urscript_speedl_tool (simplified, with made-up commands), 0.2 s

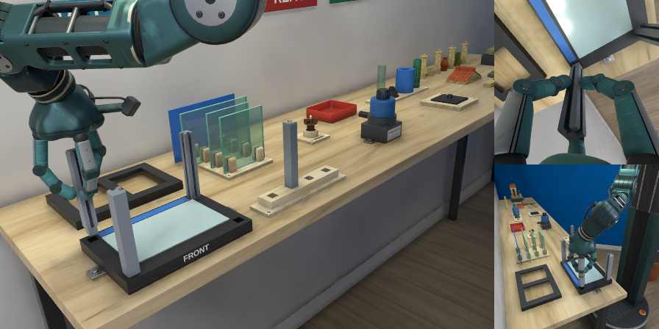R -267 279 611, 0 100 0, -31 0 -95, 15, tips 0 -18 151, 12 7 149, -14 8 150. Base. Camera 1238, -2 38 92, 100 6 0

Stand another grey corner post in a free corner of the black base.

speedl(in_tool([0.004, 0.009, 0.022, 0.07, -0.15, -0.05]), a=5)
rq_move(255)
set_thumb([0.000, 0.000, 0.000])
set_index([0.000, 0.000, 0.000])
set_middle([0.000, 0.000, 0.000])
set_base([0.000, 0.000, 0.00])
